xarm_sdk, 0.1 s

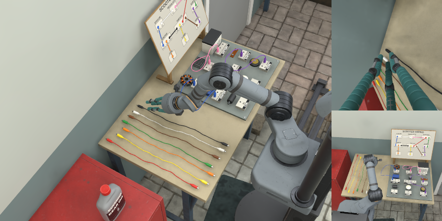R 759 8 53, 81 2 -59, -27 -88 -40, 24. Base. Camera 2 911 1653, 34 -46 -82, -85 -52 -6
arm.set_servo_cartesian([759.0, 7.9, 52.7, -145.8, -44.6, -42.8])
arm.set_gripper_position(157)
base.move(0.0, 0.0, 0.0)

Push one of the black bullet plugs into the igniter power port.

arm.set_servo_cartesian([766.0, 9.6, 35.7, -145.3, -44.6, -43.4])
base.move(0.0, -0.1, 0.0)
